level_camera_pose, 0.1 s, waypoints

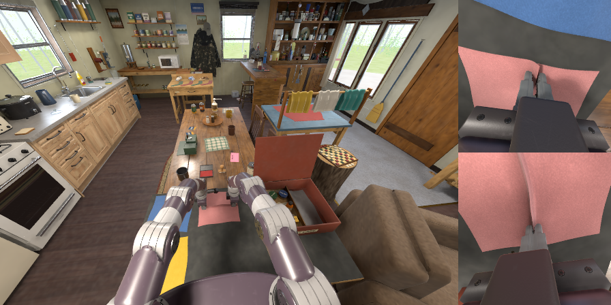R 28 881 548, -1 100 0, -10 0 99, 2. L -160 881 531, 0 100 0, -11 0 99, 11. Base. Camera 894, 0 63 77, 100 0 0
R507720387499600500490500599002 L460720383500600500489500599011 B500500500

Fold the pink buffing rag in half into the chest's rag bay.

R507721387500600500489500599000 L460721383500600500489500599006 B500500501
